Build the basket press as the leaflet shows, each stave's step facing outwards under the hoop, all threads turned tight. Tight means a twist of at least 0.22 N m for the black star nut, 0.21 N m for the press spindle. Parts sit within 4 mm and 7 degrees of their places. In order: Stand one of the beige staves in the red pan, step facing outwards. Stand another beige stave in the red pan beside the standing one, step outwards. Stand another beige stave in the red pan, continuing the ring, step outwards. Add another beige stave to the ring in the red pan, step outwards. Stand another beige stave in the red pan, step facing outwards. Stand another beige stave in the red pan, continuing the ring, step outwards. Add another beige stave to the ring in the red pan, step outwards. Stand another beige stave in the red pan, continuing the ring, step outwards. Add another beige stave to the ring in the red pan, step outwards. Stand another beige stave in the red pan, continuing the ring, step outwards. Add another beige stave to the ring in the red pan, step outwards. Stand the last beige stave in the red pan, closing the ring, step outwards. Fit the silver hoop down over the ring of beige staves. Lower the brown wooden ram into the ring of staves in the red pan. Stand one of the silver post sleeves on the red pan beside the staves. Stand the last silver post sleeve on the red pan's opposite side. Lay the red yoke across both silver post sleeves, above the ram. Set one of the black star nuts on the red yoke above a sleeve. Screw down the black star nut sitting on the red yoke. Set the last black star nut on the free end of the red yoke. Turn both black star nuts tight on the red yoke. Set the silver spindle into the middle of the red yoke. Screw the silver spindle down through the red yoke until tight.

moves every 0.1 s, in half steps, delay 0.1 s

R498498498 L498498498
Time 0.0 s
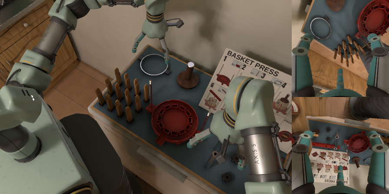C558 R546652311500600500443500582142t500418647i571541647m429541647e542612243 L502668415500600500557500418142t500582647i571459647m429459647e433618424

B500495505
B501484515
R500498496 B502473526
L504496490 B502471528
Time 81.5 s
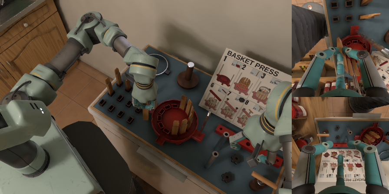C558 R566652307500600500457500590044t500470646i526515646m474515647e552613241 L496690361499600500522500598005t500514648i507496646m492496647e448638412

L600512454500554498500
L563522472500530498500
L531528485500514498500
L510522496
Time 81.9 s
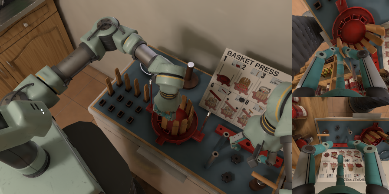C558 R566652307500600500457500590044t500470646i526515646m474515647e552613241 L513691353499600500554500584005t500514648i507496646m492496647e462635401

hold
L498504500
hold
hold
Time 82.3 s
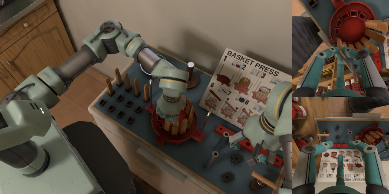C558 R566652307500600500457500590044t500470646i526515646m474515647e552613241 L515694352500600500556500583005t500514648i507496646m492496647e463637400

hold
hold
hold
L494498502
hold
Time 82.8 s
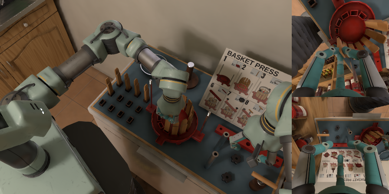C558 R566652307500600500457500590044t500470646i526515646m474515647e552613241 L515694352500600500556500583005t500514648i507496646m492496647e463637400

L494496502
L496496502
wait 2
L496498500
L496500498502500498500
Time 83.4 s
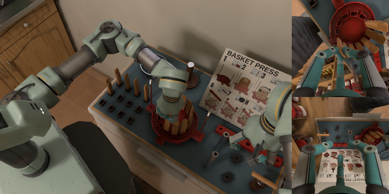C558 R566652307500600500457500590044t500470646i526515646m474515647e552613241 L515694353500600500556500583005t500514648i507496646m492496647e463637400

L494504494504500496500
L494506492506500496500
L492508490506500496500
L494508492506500496500
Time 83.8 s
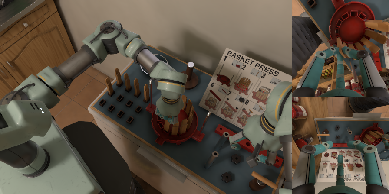C558 R566652307500600500457500590044t500470646i526515646m474515647e552613241 L515695352501600502556497583005t500514648i507496646m492496647e463637400

L494510494
L496512498
L496512500500500500500
L496512498498500502500
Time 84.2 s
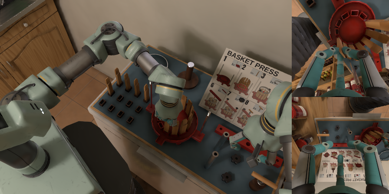C558 R566652307500600500457500590044t500470646i526515646m474515647e552613241 L514697351503600504556495583005t500514648i507496646m492496647e464639399

L494510498496500502500
L494510496494500504500
L494510496494500504500
L494510496
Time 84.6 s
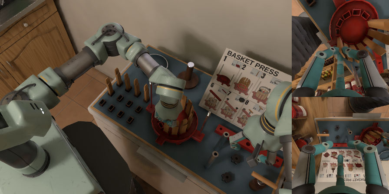C558 R566652307500600500457500590044t500470646i526515646m474515647e552613241 L514699351501600502556497583005t500514648i507496646m492496647e464640400

L494510498496500502500
hold
hold
hold
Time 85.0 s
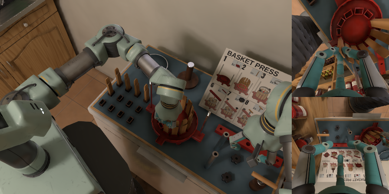C558 R566652307500600500457500590044t500470646i526515646m474515647e552613241 L513701350500600501556500583005t500514647i507496646m493496647e464642400

hold
Lt500504499i504498500m496498500
Lt500505499
Lt500505499i504498500m496498500
Lt500506499i504498500m496498500
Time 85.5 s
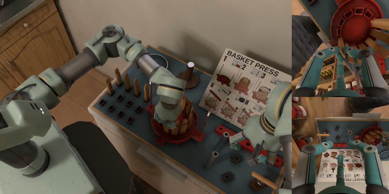C558 R566652307500600500457500590044t500470646i526515646m474515647e552613241 L513701350500600500556500583011t500518647i510494646m490494647e464642400

Lt500507499i503498500m497498500
Lt500508500
Lt500505501
Lt500502501
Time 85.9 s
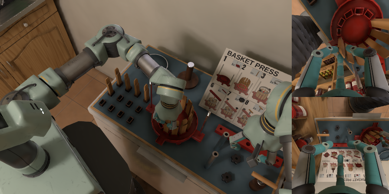C558 R566652307500600500457500590044t500470646i526515646m474515647e552613241 L513701350500600500556500583023t500527647i513492646m486492647e464642400

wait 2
L498484498
L494468500
L482446505500494500500
L462432513500484500500
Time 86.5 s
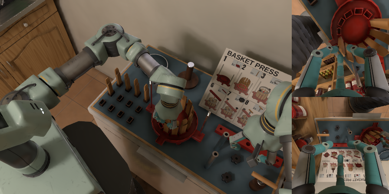C558 R566652307500600500457500590044t500470646i526515646m474515647e552613241 L513698350500600500556500583023t500527647i513492646m486492647e464641400

L425434529500460500500
L388446548500436500500
L361468573500416500500
L351490594500406500500
